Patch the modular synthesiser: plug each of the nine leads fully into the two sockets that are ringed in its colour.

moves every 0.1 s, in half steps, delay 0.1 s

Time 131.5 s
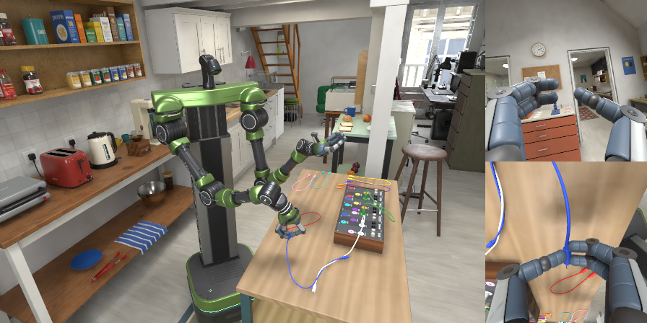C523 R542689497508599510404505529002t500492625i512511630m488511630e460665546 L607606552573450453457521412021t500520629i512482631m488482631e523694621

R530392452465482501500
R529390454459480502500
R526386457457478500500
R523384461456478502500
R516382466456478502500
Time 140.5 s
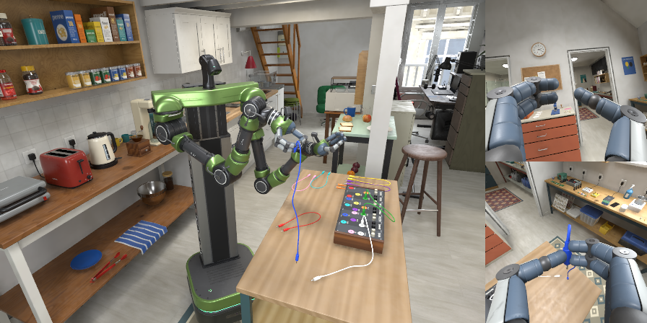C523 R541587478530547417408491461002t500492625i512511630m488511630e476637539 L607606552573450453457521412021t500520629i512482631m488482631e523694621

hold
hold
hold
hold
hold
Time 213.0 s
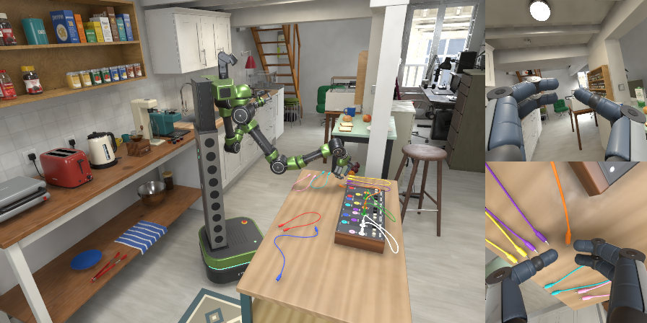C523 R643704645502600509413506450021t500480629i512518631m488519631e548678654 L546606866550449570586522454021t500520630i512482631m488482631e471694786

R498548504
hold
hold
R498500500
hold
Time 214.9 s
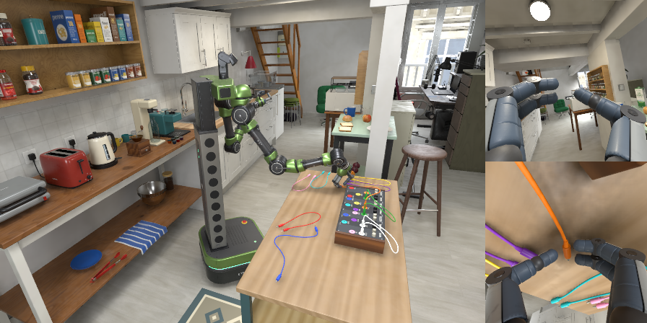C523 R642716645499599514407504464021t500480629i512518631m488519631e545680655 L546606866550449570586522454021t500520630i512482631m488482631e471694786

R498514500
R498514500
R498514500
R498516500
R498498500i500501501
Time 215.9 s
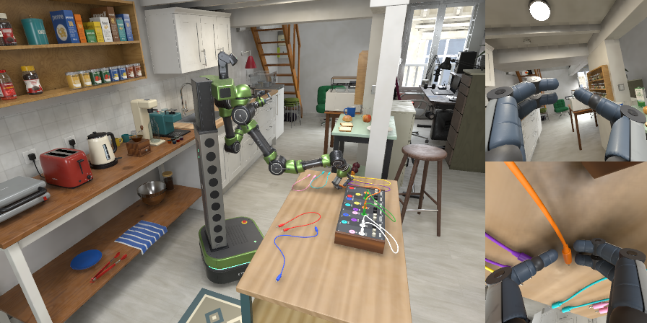C523 R643718645499599514407504465021t500480629i512518630m488519631e545680655 L546606866550449570586522454021t500520630i512482631m488482631e471694786

hold
R498502500i500502501
R498504500
hold
Ri500503502
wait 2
Rt500505500i500496501m500494499
hold
Rt500505500i500496501m500495500
Rt500505500i500496501m500495500
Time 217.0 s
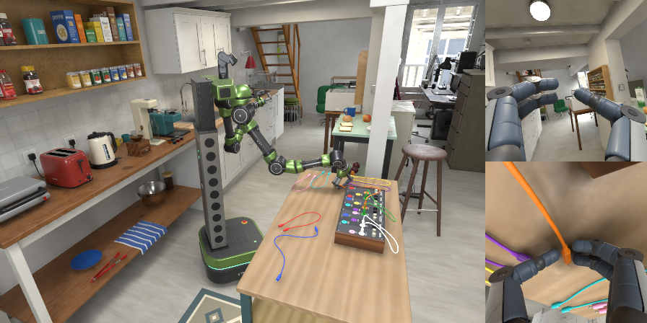C523 R642718645499599514407504465013t500484629i512515630m488514630e545680655 L546606866550449570586522454021t500520630i512482631m488482631e471694786

Rt500505500i500496501m500495500
Rt500499500i500496501m500499500
Rt500501500i500500501
Rt500509494i500495497m500493496
Rt500518487i500489493m500486492
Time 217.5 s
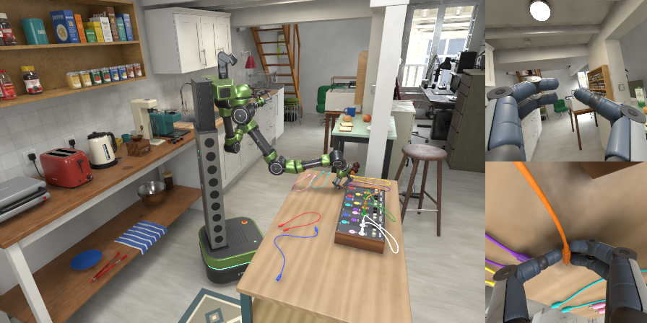C523 R642718645499599514407504465008t500487630i512511630m488512631e545680655 L546606866550449570586522454021t500520630i512482631m488482631e471694786

Rt500522481i500483489m500481487
R498498502t500520483m500481488
R498490502t500518486
R498480502t500515490i500485491
R500468500t500513492i500488492m500483490
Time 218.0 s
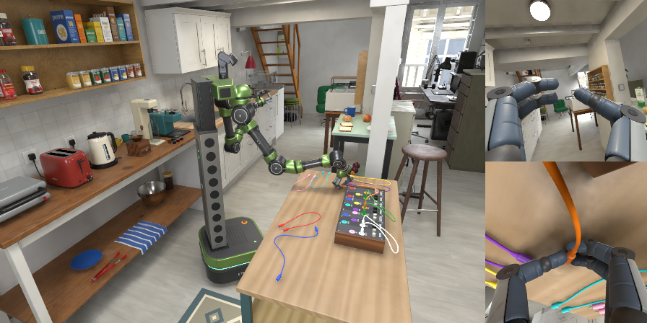C523 R642718645499599514407504465000t500494623i512509629m488512630e545680656 L546606866550449570586522454021t500520630i512482631m488482631e471694786

R498460500t500510495i500490494m500486492
R498456500
R498458500
R500462500
R498470500
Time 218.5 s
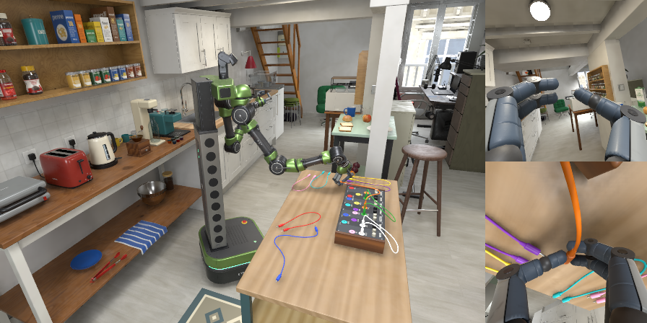C523 R642711646500599514407505465000t500493624i512509630m488512631e547679655 L546606866550449570586522454021t500520630i512482631m488482631e471694786

hold
hold
hold
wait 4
R500500498
hold
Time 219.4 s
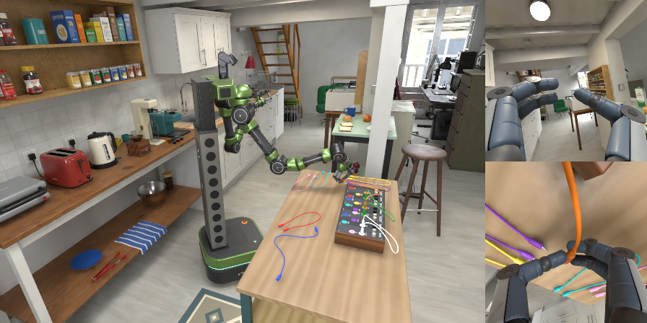C523 R642708645499599514407504465000t500493624i512509630m488512631e547679655 L546606866550449570586522454021t500520630i512482631m488482631e471694786

hold
R498498500
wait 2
R498514502
R498530502
R496542502
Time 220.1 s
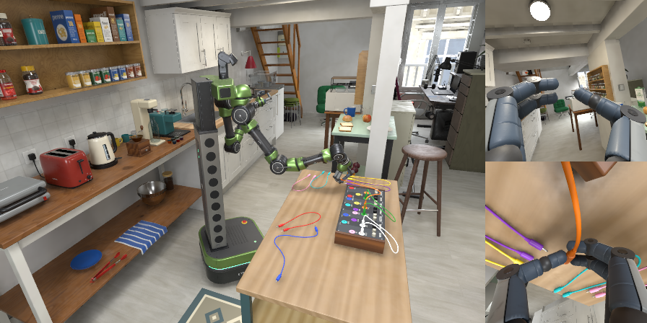C523 R642710645499599514407504464000t500493624i512509630m488512631e547679655 L546606866550449570586522454021t500520630i512482631m488482631e471694786

R498540500
R498534500
R498524500
hold
R498506502
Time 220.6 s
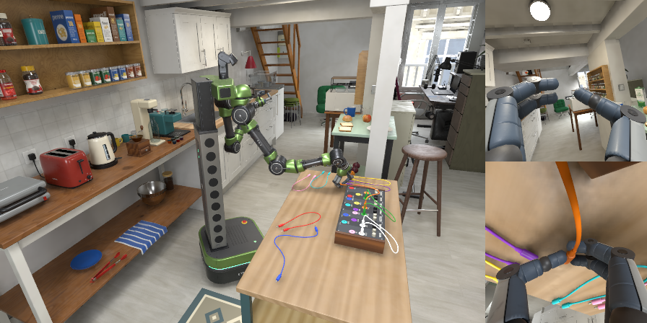C523 R642717645499599514407504465000t500493624i512509630m488512631e545680655 L546606866550449570586522454021t500520630i512482631m488482631e471694786

hold
hold
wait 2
Rt500506498i500494496m500490494
Rt500496503i500503499m500500498
Rt500489505i500508501m500506500
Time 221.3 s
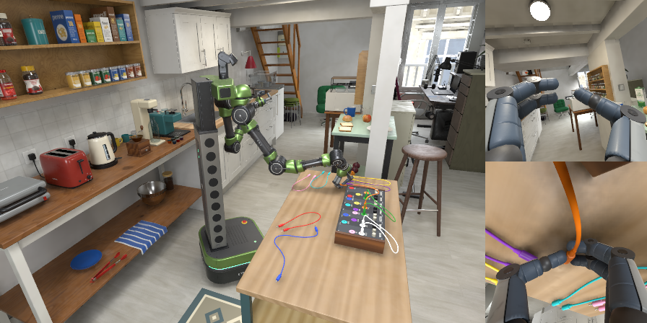C523 R642717646499599514407504465001t500492625i512510630m488512631e545680656 L546606866550449570586522454021t500520630i512482631m488482631e471694786

Rt500488504i500509501m500507500
Rt500490503
Rt500496501m500503500
Ri500501500
R498496500
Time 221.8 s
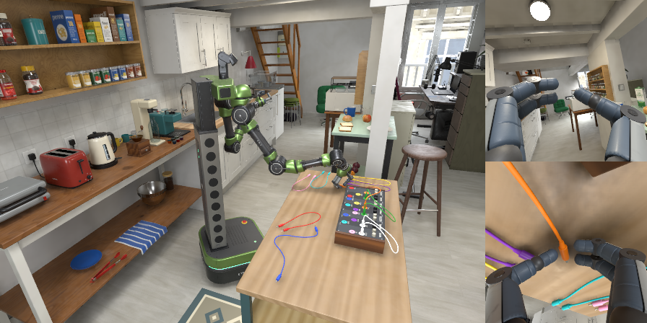C523 R642717646499599514407504465022t500480630i512519631m488519631e545680656 L546606866550449570586522454021t500520630i512482631m488482631e471694786

R498488500
R498478500m500499500
R498470500
R498468500
R498474500
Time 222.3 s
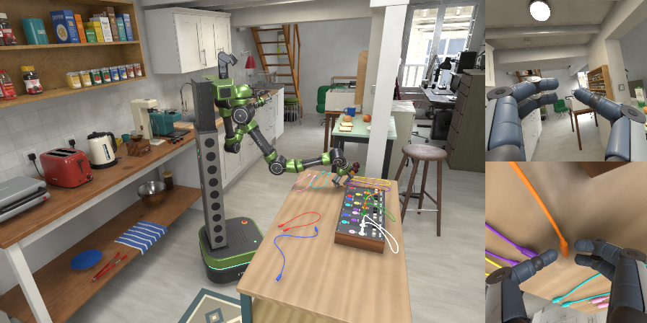C523 R642714646499599514407505465022t500480630i512519631m488518631e546680655 L546606866550449570586522454021t500520630i512482631m488482631e471694786

R498480500
hold
hold
hold
hold
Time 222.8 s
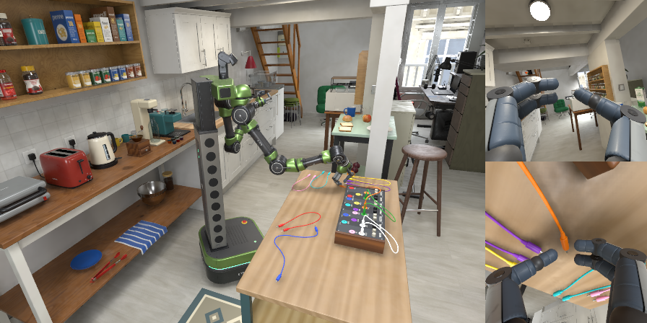C523 R642711646499599514407504465022t500480630i512519631m488518631e546679655 L546606866550449570586522454021t500520630i512482631m488482631e471694786

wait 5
R500500500496498500500
R502502498490496496500
R504506498484494494500
R504508500480494490500
R504510500480494490500
R500512502482494492500
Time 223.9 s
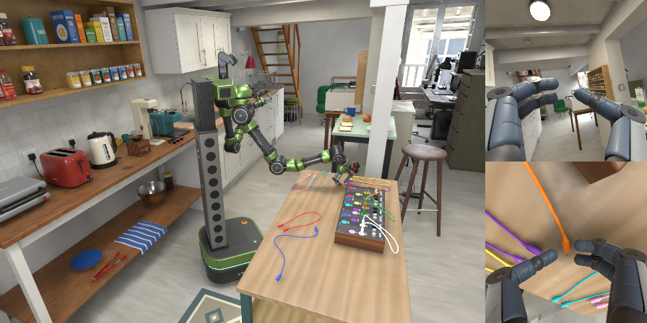C523 R643712645502600506408504461022t500480630i512519631m488518631e545680657 L546606866550449570586522454021t500520630i512482631m488482631e471694786

R500512500
R498512500
R498512500
R498514500
R498512500
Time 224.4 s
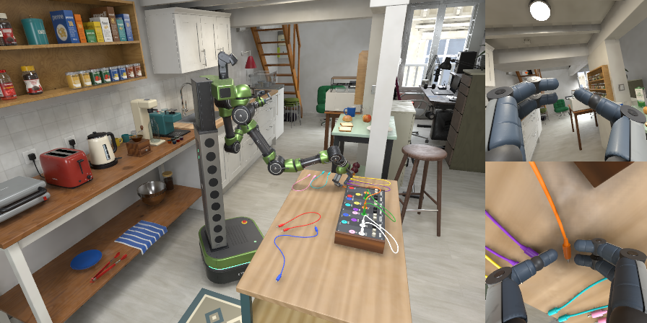C523 R644715645505600499409504459022t500480630i512519631m488518631e543681658 L546606866550449570586522454021t500520630i512482631m488482631e471694786

R498512500
R498512500
R498510500
R498506500
hold
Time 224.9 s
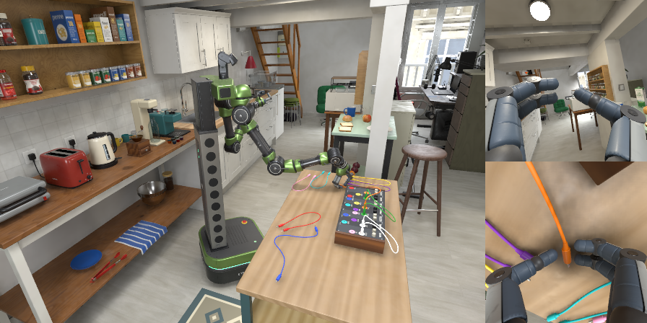C523 R644718645505600499409504459022t500480630i512519631m488518631e543682658 L546606866550449570586522454021t500520630i512482631m488482631e471694786

hold
hold
Rt500505500i500496500m500496500
Ri500495500m500495500
Rt500506500i500495500m500495500
Rt500506500i500495500m500495500
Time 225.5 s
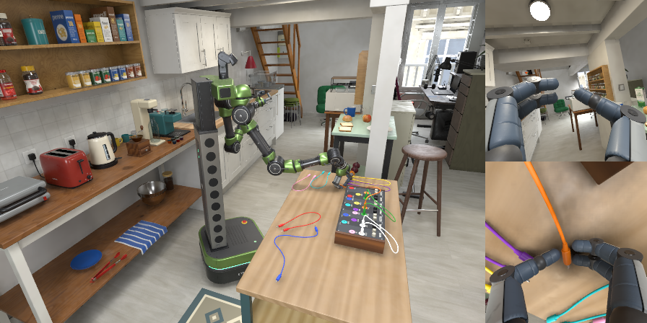C523 R644718645505600499409504459013t500485630i512515631m488514631e543682658 L546606866550449570586522454021t500520630i512482631m488482631e471694786

Rt500506500i500495500m500495500
Rt500501500i500495500m500499500
Rt500505497i500497498m500496498
Rt500514489i500491493m500489493
Rt500522482i500485489m500483489
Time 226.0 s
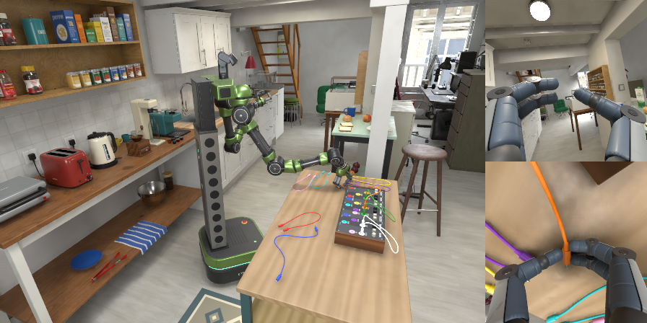C523 R644718645505600499409504459005t500489629i512511630m488511631e543682658 L546606866550449570586522454021t500520630i512482631m488482631e471694786

Rt500523481i500482489m500481488
Rt500521483i500483490
R500490498
R500482496
R502472492
